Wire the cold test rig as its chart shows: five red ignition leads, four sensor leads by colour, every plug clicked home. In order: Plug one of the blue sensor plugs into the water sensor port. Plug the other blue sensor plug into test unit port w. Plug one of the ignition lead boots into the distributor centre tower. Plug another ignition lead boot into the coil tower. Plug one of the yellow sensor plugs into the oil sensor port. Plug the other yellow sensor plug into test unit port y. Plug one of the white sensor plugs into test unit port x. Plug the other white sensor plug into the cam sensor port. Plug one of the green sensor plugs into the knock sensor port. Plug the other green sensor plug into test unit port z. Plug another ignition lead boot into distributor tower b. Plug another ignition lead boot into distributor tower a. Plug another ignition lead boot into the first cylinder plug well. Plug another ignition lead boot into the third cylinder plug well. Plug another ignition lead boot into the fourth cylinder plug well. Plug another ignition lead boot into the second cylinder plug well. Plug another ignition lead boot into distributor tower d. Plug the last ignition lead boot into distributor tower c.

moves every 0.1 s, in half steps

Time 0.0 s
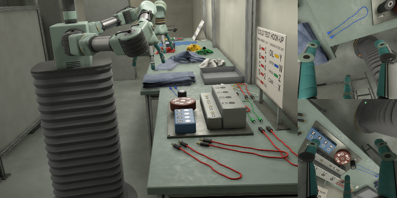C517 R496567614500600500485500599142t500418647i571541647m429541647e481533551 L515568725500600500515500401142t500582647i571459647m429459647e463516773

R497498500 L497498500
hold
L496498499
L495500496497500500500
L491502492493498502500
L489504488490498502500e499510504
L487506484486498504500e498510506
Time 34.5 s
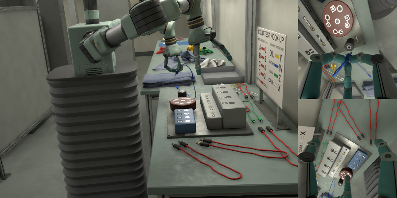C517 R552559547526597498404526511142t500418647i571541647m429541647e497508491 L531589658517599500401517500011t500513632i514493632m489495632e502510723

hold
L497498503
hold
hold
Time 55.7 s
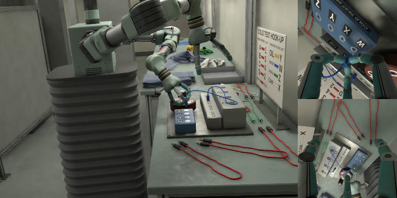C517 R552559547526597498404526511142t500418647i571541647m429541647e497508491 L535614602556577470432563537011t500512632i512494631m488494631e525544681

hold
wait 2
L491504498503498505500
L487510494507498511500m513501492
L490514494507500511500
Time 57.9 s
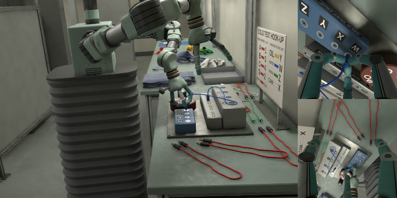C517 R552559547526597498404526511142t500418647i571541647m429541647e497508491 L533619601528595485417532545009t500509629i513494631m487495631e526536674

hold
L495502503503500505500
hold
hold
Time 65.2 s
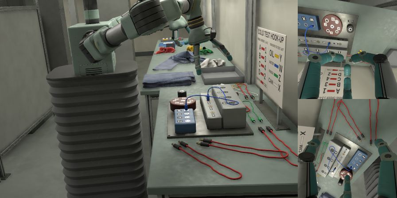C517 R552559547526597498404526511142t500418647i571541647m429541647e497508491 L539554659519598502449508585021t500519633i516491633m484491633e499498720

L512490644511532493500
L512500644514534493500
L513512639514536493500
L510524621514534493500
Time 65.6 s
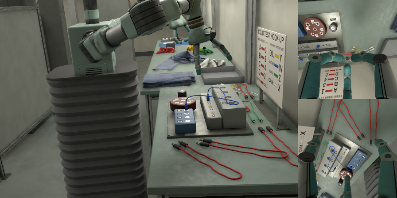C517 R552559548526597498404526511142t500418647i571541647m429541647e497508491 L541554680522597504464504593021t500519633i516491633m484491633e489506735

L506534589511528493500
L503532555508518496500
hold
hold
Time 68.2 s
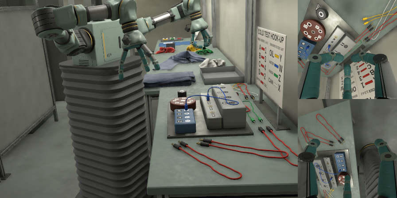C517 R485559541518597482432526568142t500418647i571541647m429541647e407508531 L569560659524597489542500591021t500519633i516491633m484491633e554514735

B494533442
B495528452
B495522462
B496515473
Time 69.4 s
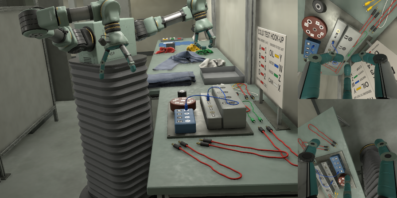C517 R469559546515597479444526579142t500418647i571541647m429541647e391508550 L571559649522597485557500582021t500519633i516491633m484491633e569514726

R499514502e504518498 L499514502e501518496
R497532500e506536500 L497532500e501536496
R499552502e506554500 L499552502e501556496
R499564502e504566498 L499564502e501566496
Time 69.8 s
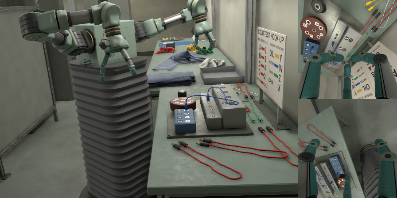C517 R469564546515597479444526579142t500418647i571541647m429541647e391513549 L571564649521597485557500582021t500519633i516491633m484491633e569518726

R499568502e505570497 L499568502e503570497
R499564502e505566497 L499564502e501566496
R499558502e504562498 L499558502e501562496
R499554502e506558500 L499554502e501560496
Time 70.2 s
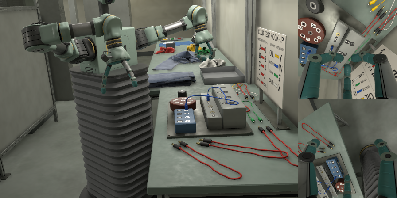C517 R469575546515597479444526579142t500418647i571541647m429541647e391523549 L571575649522597485557500582021t500519633i516491633m484491633e569529726

R499546502e504554501 L499546502e500554494
R499532502e504542501 L499532502e500542494
hold
hold
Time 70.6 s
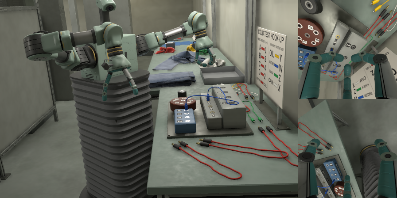C517 R469581546515597479444526579142t500418647i571541647m429541647e391531550 L571582649522597485557500582021t500519633i516491633m484491633e569536726

hold
hold
hold
hold
L508486506500494503500
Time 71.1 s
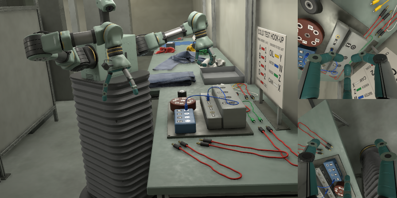C517 R469581546515597479444526579142t500418647i571541647m429541647e391531550 L571582649522597485557500582021t500519633i516491633m484491633e569536726

L520472514499486504500
L551462530499472510500
L579464546498460514500
L604476557499452517500
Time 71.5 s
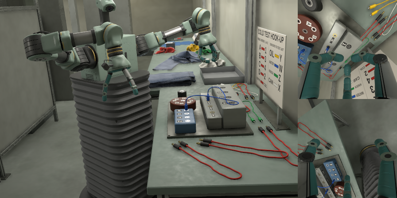C517 R469581546515597479444526579142t500418647i571541647m429541647e391531550 L578577652519597487547502588021t500519633i516491633m484491633e568534729

L616490564499450517500
L622504567498452514500
L622516569500452513500
L621528568502454513500
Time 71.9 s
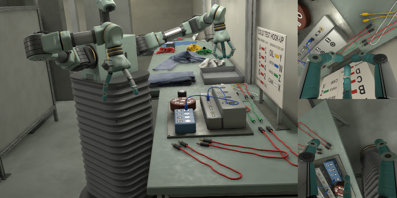C517 R469581546515597479444526579142t500418647i571541647m429541647e391531550 L594577661513599490524506597021t500519633i516491633m484491633e568536733

L619540567504454511500
L616554564504456511500
L612566563502456510500
L604580560504458508500
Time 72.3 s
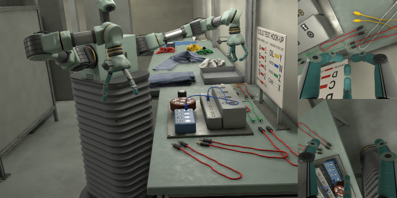C517 R469581546515597479444526579142t500418647i571541647m429541647e391531550 L616585673507600495495505600021t500519633i516491633m484491633e569541731

L595594555504460508500
L583608547505462507500
L571622540505466507500
L556634529505470504500
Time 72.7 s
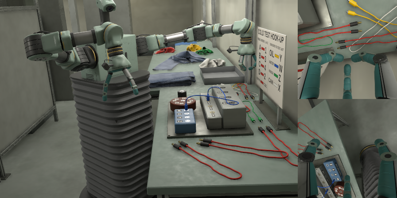C517 R470581546515597479444526579142t500418647i571541647m429541647e391531550 L629599681502600498476503597021t500519633i516491633m484491633e572548723

L542640522505474504500
L524624515
L510598506500490500500
L503558503
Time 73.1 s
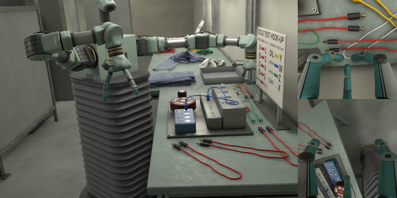C517 R470582546515597479444526579142t500418647i571541647m429541647e391531550 L636623685499600500462500593021t500519633i516491633m484491633e573559716

hold
hold
L494498500501500498500
hold
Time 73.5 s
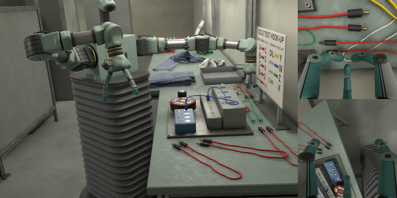C517 R469581546515597479444526579142t500418647i571541647m429541647e391531550 L637626685500600500462500592021t500519633i516491633m484491633e573561715

hold
hold
L480512502
L464526506e498504543
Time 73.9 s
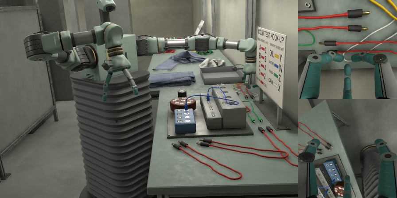C517 R470581546515597479444526579142t500418647i571541647m429541647e391531550 L636627684500600500462500592021t500519633i516491633m484491633e573561716

L448540509e496508560
L445542509500502500500e495510556
L458542506e496514533
L475540505
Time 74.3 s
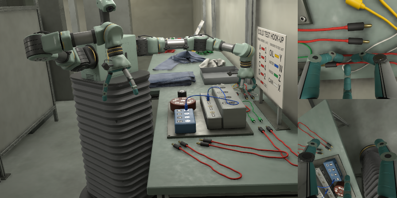C517 R469581546515597479444526579142t500418647i571541647m429541647e391531550 L629633686500600501462500593021t500519633i516491633m484491633e572562726

L489534501
L496526502t500495500i496502500m504502500
L498514499t500494500i495503500
L501506498i495503500m505502500
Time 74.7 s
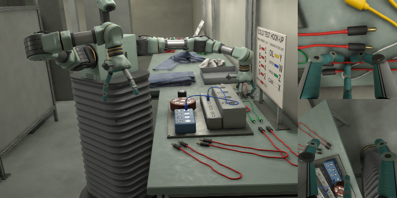C517 R470582546515597479444526579142t500418647i571541647m429541647e391531549 L628638686500600500462500593016t500515633i514492633m485492633e572564727

L503506500t500495500i495503500m502501500
L503506500t500500499i499501499m501500499
Lt500497498i494503496m506503497
Lt500493495i490506492m511505494
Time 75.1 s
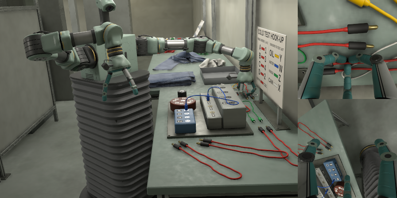C517 R469581546515597479444526579142t500418647i571541647m429541647e391531549 L629639686501600500462500593009t500512632i510494633m487493631e572565725

L497492500t500491495i488507491m513507493
L493478502
L483452504499504502500
L469430505499506502500t500493495i489505492
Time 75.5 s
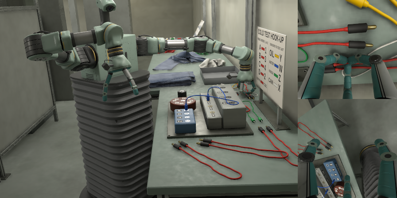C517 R470582546515597479444526579142t500418647i571541647m429541647e391531549 L628636686500600500463500593004t500509631i508496631m490495631e572564726

L448422509499510502500
L427432512500512500500t500492495
L409454515500514500500
L401476515500516500500i489506492m512505493
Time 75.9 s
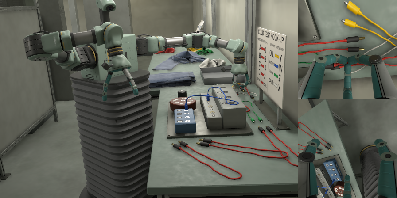C517 R469581546515597479444526579142t500418647i571541647m429541647e391530550 L619626687501600500469500595003t500509631i508496631m490495631e569558737

L398498516502516501500
L399520514502516501500
L410542513500516503500
L423560511499514502500t500493495i489505492m511505493
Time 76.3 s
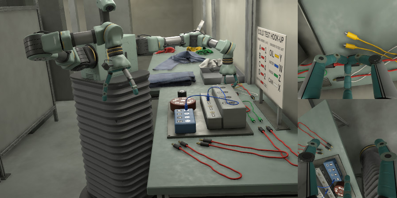C517 R469581546515597479444526579142t500418647i571541647m429541647e391531549 L603628689501600500477500597003t500509631i508497632m490495631e566559748

L448562509499510502500
L469554505t500494496i490505493m510505494
L485534503t500498497i495502495m506502496
L493516502500502500500t500507500i505496499m497497500
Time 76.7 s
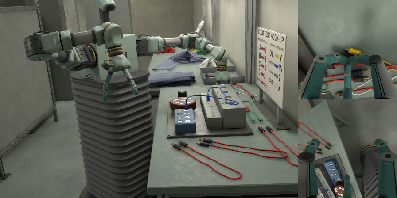C517 R469581546515597479444526579142t500418647i571541647m429541647e391531549 L597636690501600500481500598003t500509631i508497631m489495630e564561751

Lt500513501i512492501m491493502
Lt500514503i513491503m490492504
L499508502t500512503i511492503m490492506
Lt500509503i504497501m491492506
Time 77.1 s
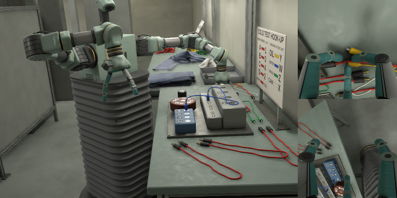C517 R469582546515597479444526579142t500418647i571541647m429541647e391531549 L597637690501600500482500598023t500520631i518490632m484492628e564561751

Lt500507502m492493506
Lt500505502m492493507
Lm493494507
Lt500502502m495495506
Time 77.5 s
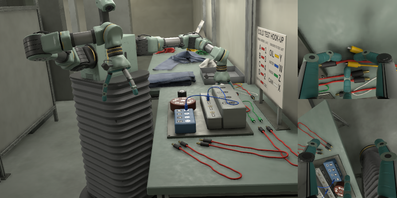C517 R469582546515597479444526579142t500418647i571541647m429541647e391531549 L597636690501600500482500598035t500525632i521488633m477486633e564561751

Lm502502500
Lt500502503m505504497
hold
Lt500502504
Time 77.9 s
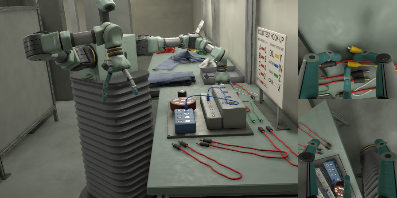C517 R469582546515597479444526579142t500418647i571541647m429541647e391531549 L597637690500600501482499598033t500525631i521488633m478487634e565561750

Lt500501504
hold
hold
L496490502
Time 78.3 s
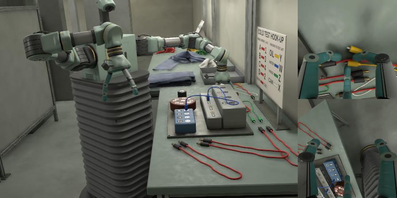C517 R469582546515597479444526579142t500418647i571541647m429541647e391531549 L597636690500600501482499598031t500523633i521488633m479488633e565561750

L496472502497498500500t500502502
L496466502496490502500t500498499i496502498m504503498
L497466503493478502500t500493495i491505495m509505495
L496474502489460504500t500489493i487507492m513507492e497488510
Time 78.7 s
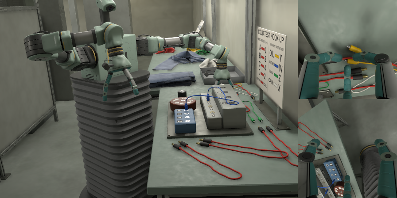C517 R470581546515597479444526579142t500418647i571541647m429541647e391531549 L596633690499600500478500598024t500521632i517490631m483490631e564560752

L496478502488444505500t500499499i500500501m501500500
L494482500485434508500t500503503i505497504m495497504
L496484499485428511500t500505504
L494488500486428514500
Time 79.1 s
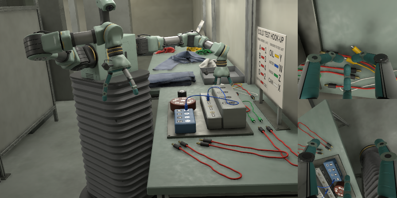C517 R469581546515597479444526579142t500418647i571541647m429541647e391530549 L596630690497600492448506585023t500520632i517490632m484490632e562559755

L494488500487428515500
L493490499487428515500
L492490501489428517500m499500500
L492492501489428519500
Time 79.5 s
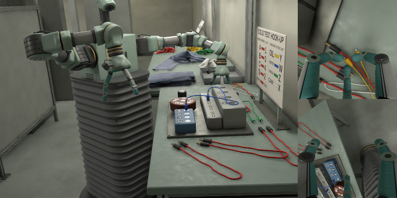C517 R470582546515597479444526579142t500418647i571541647m429541647e391530549 L595629689494598482418505557025t500521633i518489632m482489632e561559758

L492492501489430522500
L493494499489430522500
L493494499491430523500
L493494499491430526500
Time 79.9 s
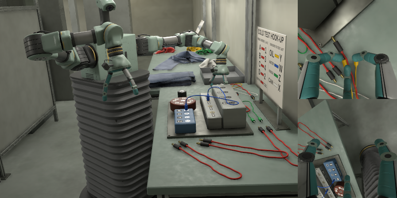C517 R470581546515597479444526579142t500418647i571541647m429541647e391530549 L594628689491596474402496520026t500521633i518489632m482490632e559559761

L493494499492432528500
L492496501491432529500
L492498501493432530500
L492498501494434532500
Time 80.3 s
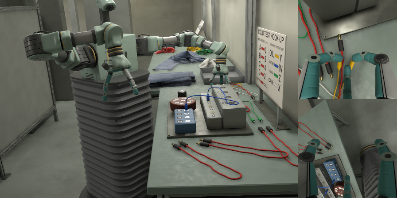C517 R470581546515597479444526579142t500418647i571541647m429541647e391530549 L593628689487593465403480483026t500521633i518489632m482490632e557559764

L493498499493434533500
L493498499494436535500
L493498499496436536500
L493500499496436539500
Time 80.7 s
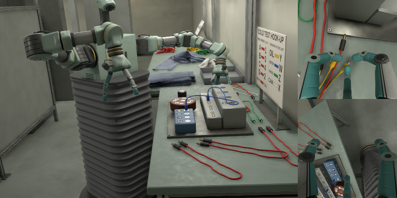C517 R470581546515597479444526579142t500418647i571541647m429541647e391530549 L592628688484589457421462451026t500521633i518489632m482490632e556560766

L493500499496436539500
L492502501496438541500
L493502499498440540500
L494502500497450534500
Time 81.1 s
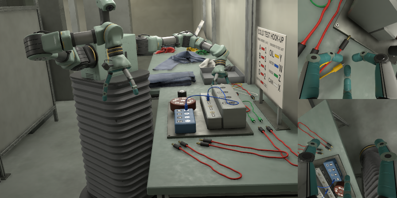C517 R470581546515597479444526579142t500418647i571541647m429541647e391530549 L591628688481584449453447430026t500521633i518489632m482490632e555560767

L497502500498462527500
L496500502499478517500
L497498500
hold
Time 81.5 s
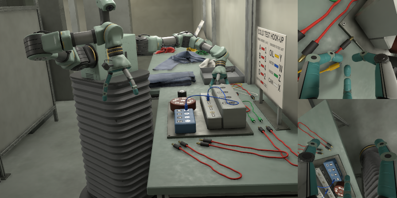C517 R470581546515597479444526579142t500418647i571541647m429541647e391530549 L591629688480581445473441424026t500521633i518489632m482490632e554561768

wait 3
L496496499
L494496498
hold
hold
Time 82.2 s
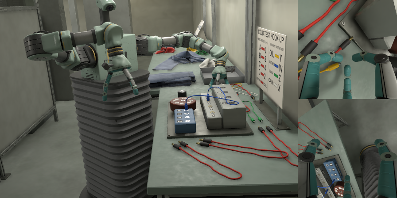C517 R470581546515597479444526579142t500418647i571541647m429541647e391530549 L591629688480581445473441424026t500521633i518489632m482490632e554561768

hold
L507506482500496500500
L514516465500494500500
L519524450500490500500
